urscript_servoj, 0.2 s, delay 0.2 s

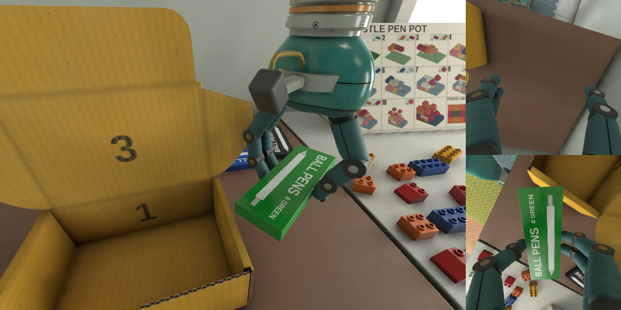R joints 61 57 -52 130 76 -100 52, 336 -168 894, 0 -1 -100, 88 48 0, 50, tips 0 -34 145, 12 33 146, -12 33 147. L joints 54 68 -36 110 81 -100 -42, 428 303 928, -1 0 -100, -1 100 0, 126, tips 0 76 145, 12 -74 147, -12 -74 147. Torso joints 477. Base. Head -22 34. Camera 190 -33 1049, 77 -30 -56, -37 -93 0
servoj([1.0613, 0.9894, -0.9065, 2.2637, 1.3276, -1.7413, 0.9026]) # right
rq_move(154) # right
set_thumb([0.000, -0.034, 0.145]) # right
set_index([0.012, 0.033, 0.146]) # right
set_middle([-0.012, 0.033, 0.147]) # right
servoj([0.9455, 1.1905, -0.6287, 1.9161, 1.4160, -1.7530, -0.7274]) # left
rq_move(0) # left
set_thumb([0.000, 0.076, 0.145]) # left
set_index([0.012, -0.074, 0.147]) # left
set_middle([-0.012, -0.074, 0.147]) # left
set_torso([0.477])
set_base([0.000, 0.000, 0.0000])
set_head([-0.3756, 0.5921])

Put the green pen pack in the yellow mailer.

servoj([1.2660, 0.7143, -1.0904, 2.1534, 1.3198, -1.7348, 1.3874]) # right
rq_move(183) # right
set_thumb([0.000, -0.024, 0.144]) # right
set_index([0.012, 0.026, 0.145]) # right
set_middle([-0.012, 0.025, 0.146]) # right
servoj([0.9444, 1.1907, -0.6285, 1.9170, 1.4161, -1.7522, -0.7271]) # left
set_base([0.000, 0.000, 0.0001])
